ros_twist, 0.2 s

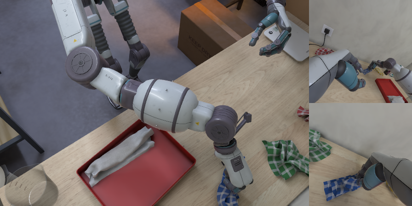R 1029 -135 892, 0 0 -100, 98 -20 0, 0, tips 21 47 153, 31 63 155, 6 58 153. L 753 205 1072, 7 -91 -41, -100 -7 0, 24, tips 22 -36 153, 30 -80 154, 6 -80 154. Base. Camera 1067 -472 1790, -41 29 -87, 58 81 0

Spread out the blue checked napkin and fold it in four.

right_twist: {linear: {x: -0.016, y: 0.016, z: 0.165}, angular: {x: 0.04, y: -0.01, z: 0.09}}
right_gripper: {position: 0.000}
right_thumb: {thumb_x: 0.000, thumb_y: 0.000, thumb_z: 0.000}
right_index: {index_x: 0.000, index_y: 0.000, index_z: 0.000}
right_middle: {middle_x: 0.000, middle_y: 0.000, middle_z: 0.000}
left_twist: {linear: {x: 0.000, y: 0.000, z: 0.000}, angular: {x: 0.00, y: 0.00, z: 0.00}}
left_gripper: {position: 0.024}
left_thumb: {thumb_x: 0.000, thumb_y: 0.000, thumb_z: 0.000}
left_index: {index_x: 0.000, index_y: 0.000, index_z: 0.000}
left_middle: {middle_x: 0.000, middle_y: 0.000, middle_z: 0.000}
cmd_vel: {linear: {x: 0.000, y: 0.000}, angular: {z: 0.00}}
